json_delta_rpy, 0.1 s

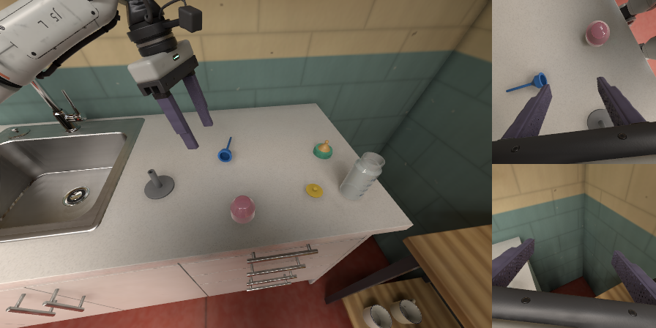R 268 -528 431, 87 -29 -40, -38 -91 -17, 128. L 492 111 185, -6 -23 -97, -97 23 0, 76. Base. Camera 150 1 439, 69 1 -73, 1 -100 0

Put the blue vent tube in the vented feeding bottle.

{"left": {"position": {"x": 2.0, "y": -1.4, "z": -5.5}, "rotation": {"roll": 1.7, "pitch": -0.4, "yaw": -3.6}}}
